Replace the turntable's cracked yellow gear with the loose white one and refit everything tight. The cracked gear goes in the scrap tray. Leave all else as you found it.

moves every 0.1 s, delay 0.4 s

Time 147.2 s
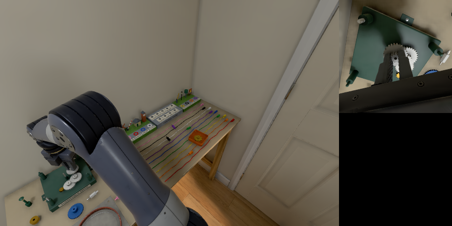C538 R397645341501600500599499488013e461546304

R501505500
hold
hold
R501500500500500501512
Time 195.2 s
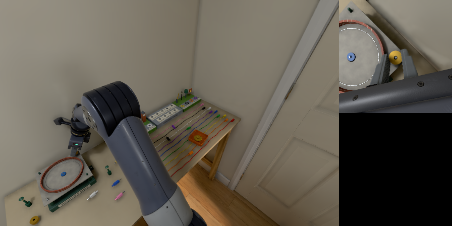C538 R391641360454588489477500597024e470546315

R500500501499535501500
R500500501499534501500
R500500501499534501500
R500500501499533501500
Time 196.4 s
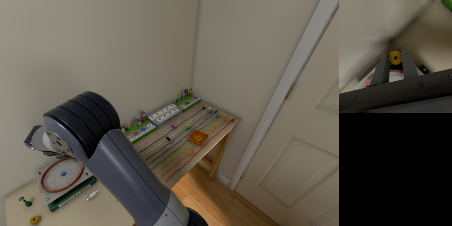C538 R392641361493588546598499518024e462544301

R501498500501501501500
R501498500501488500500
R500498501500465500500
R500496501500452500500
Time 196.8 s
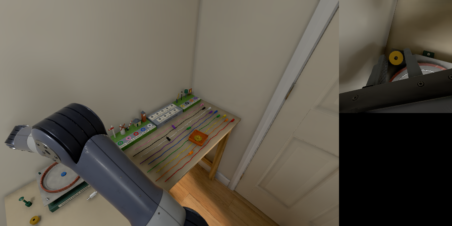C538 R392641361514588545596500470031e453552302

R500496500500451500500
R499497499500454500500
R500498499500459501500
R500498499501465501500
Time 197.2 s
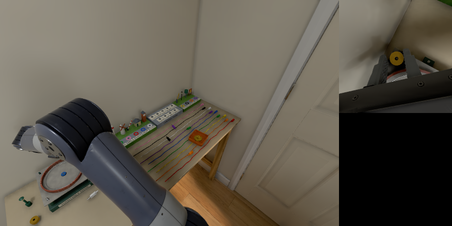C538 R392641361499588547600499504031e457548301

R500499499501466500500
R501500499500466499500
R501501499500466499500
R500501499500466500500
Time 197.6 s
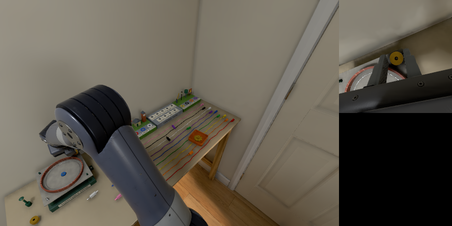C538 R391640361470588536576500565031e468541302

R501501498500463500500
R501501497501458500500
R501502497501458500483
R501501499500474501500
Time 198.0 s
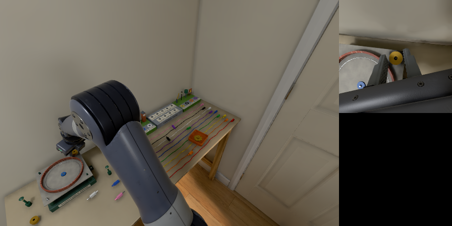C538 R391641360457589517536500593031e471541306

hold
hold
R501500499500505499500
R501500500500521499500
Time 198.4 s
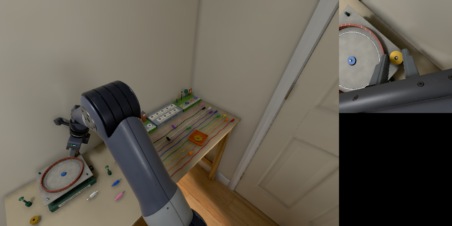C538 R391641360454588491479500598024e470545313

R501500501500538500500
R500500501500541500500
R500500501500537500500
R500500501500535500500
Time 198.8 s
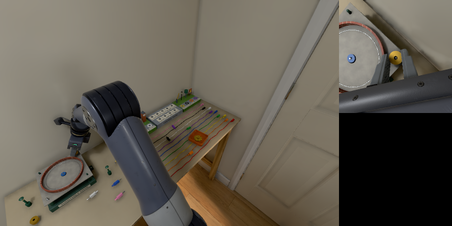C538 R391641360454588492484500599023e470546314

R501500501500533501500
R501500501500533501500
R501500501500533501500
R501500501499535500500
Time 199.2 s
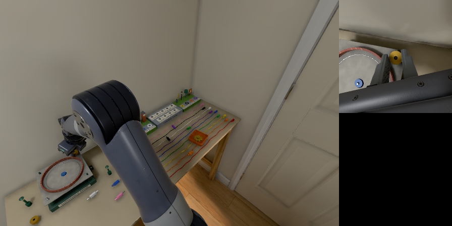C538 R391641360458589519541499591023e471541307

R501500501499539500500
R501500501500544501500
R502500501500548501500
R502500501500551501500
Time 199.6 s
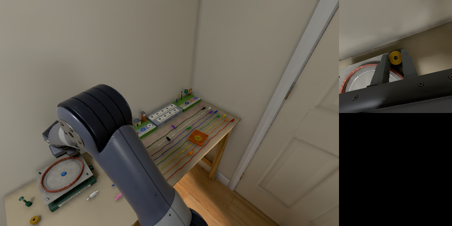C538 R392641361473588538581499559023e468541302

R502500500500539501500
R501500500500516501500
hold
hold
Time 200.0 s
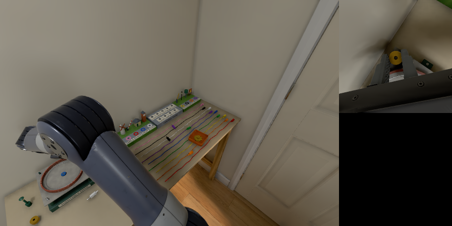C538 R392641361503588547600499494023e459547301

R501500500500500501510
R501500501500500501508
R501499501
R501498500500500500500
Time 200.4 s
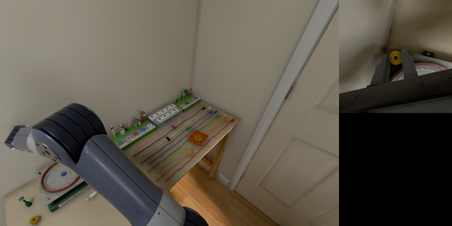C538 R392641361514588545596500471023e453552302

R501498500500493500500
R500498501500472500500
R499497501500455500500
R500496499501451501500
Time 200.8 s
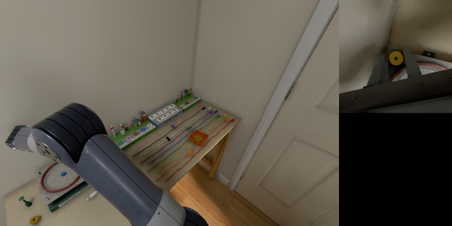C538 R392641361514588545596500470031e453552302

R500497499501453501500
R500497499500458500500
R500498500500463500500
R500499499501466500500
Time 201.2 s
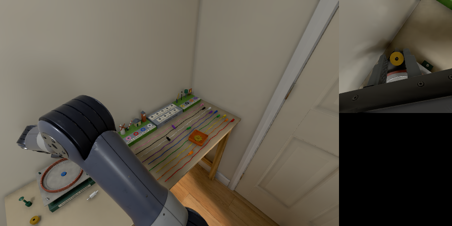C538 R392641361492588546598499517031e459546301

R500500499501466500500
R501500499500466500500
R501501499500466500500
R500501498501464500500
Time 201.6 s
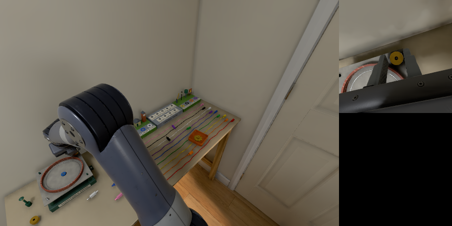C538 R391640361467588533571500571031e469541302

R500502498501459499500
R501502497500457500482
R502501498500469501500
R502500499
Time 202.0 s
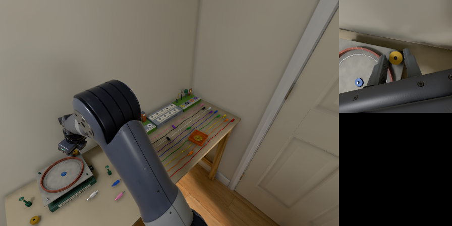C538 R391641360455588513527500596031e471541307

hold
hold
R501500500500515499500
R501500501500535499500
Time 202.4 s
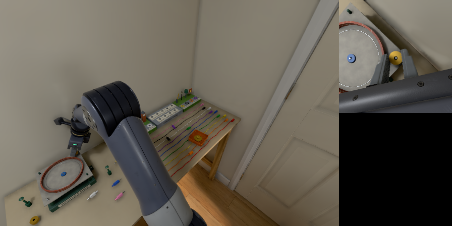C538 R391641359454588489477500597024e470546314

R501500501500542500500
R501500501500539500500
R501500501500535500500
R501499501500533500500
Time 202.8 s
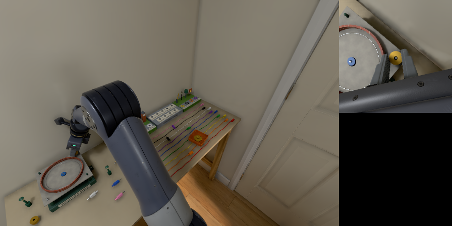C538 R391641360453588497493500600024e470545314

R501499501500533500500
R501499501500533501500
R501499501500533501500
R501500501499537501500
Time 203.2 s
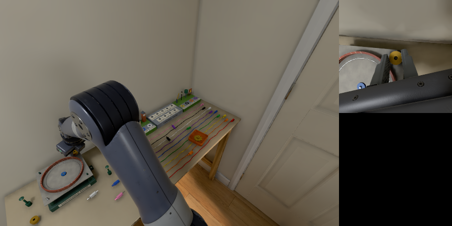C538 R391641360460588524549499587024e471541306

R501500501499543501500
R502500501499547501500
R502500501500551501500
R502499500500544501510
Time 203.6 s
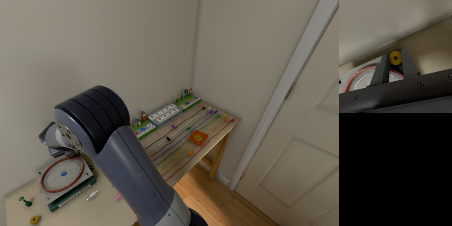C538 R392641361477588541586499551024e467542302

R501499500500522501507
R501499500500506501500
hold
hold
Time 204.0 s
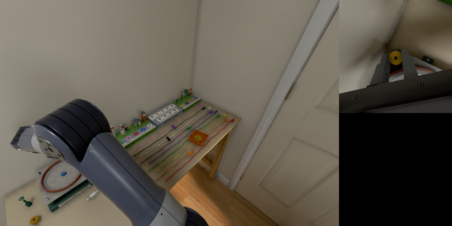C538 R392641361510588547598499482024e456549301

hold
R501499500500489500500
R500498501500467500500
R499497501500453500500
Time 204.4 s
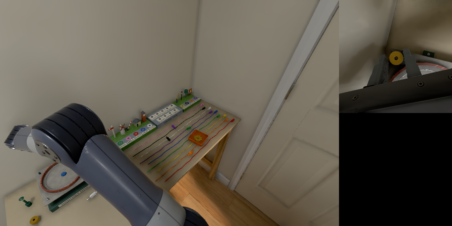C538 R392641361514588545595500470031e453552302

R500497499500451500500
R500497499500454500500
R500497499500459501500
R500498500501463501500
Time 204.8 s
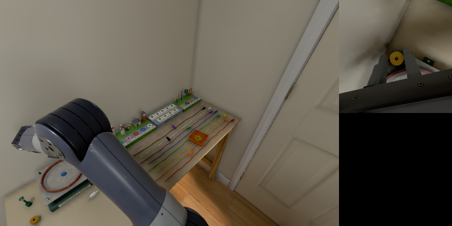C538 R392641361499588547600499503031e457548301

R500499499501466500500
R500500499500466499500
R501501499500466499500
R501501499500466500500
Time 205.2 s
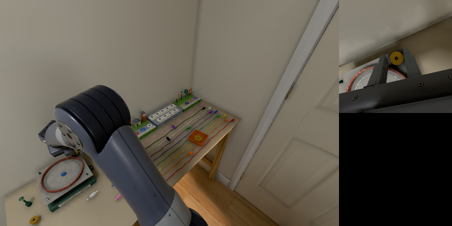C538 R391640361470588536578500563031e467541302

R501501498500463500500
R501501497501458500500
R501502497501458500483
R501501498500474501500
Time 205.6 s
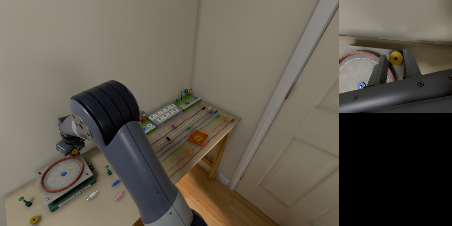C538 R391641360457589517537500593031e471541306

R501500499500490501500
R501500499500498500500
R501500499500503499500
R500500500500520499500
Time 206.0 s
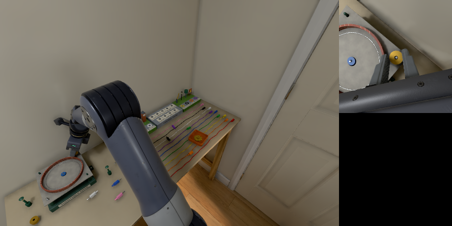C538 R391641360454588491481500598024e470545313

R500500501500537500500
R500500501500541500500
R500500501500537501500
R500499501500534501500
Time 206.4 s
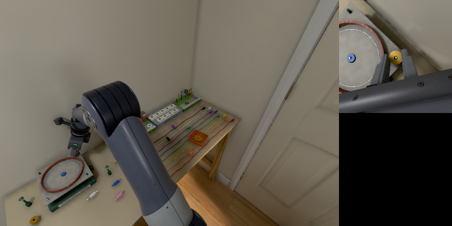C538 R391641360454588492483500598024e470546314

R500499501499533501500
R500499501499534501500
R500499501499533501500
R500499501500534501500
